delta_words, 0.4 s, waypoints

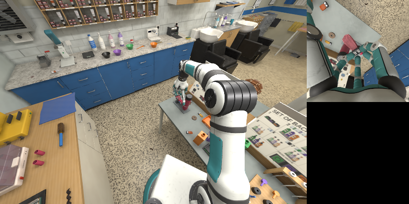R 203 597 584, 0 100 0, -16 0 99, 93, tips 0 -119 127, 17 -3 143, 14 18 147, -14 18 146, -17 -3 143. Base. Head 25 50. Camera 903, 0 77 64, 100 0 0

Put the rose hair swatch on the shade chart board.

R right 6 up 78 near 54 ccw 22 open 1t500500500i486501493m500500500r500500500l513500493
